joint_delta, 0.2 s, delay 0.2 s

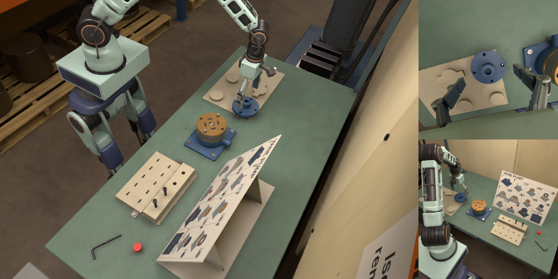R joints -33 43 -7 92 7 45 24, 509 255 84, 1 0 -100, -2 -100 0, 125. Torso joints 440. Base. Camera 809 -616 924, -29 55 -78, 86 51 4

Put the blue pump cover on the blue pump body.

R502513502501502486499500 B500500500
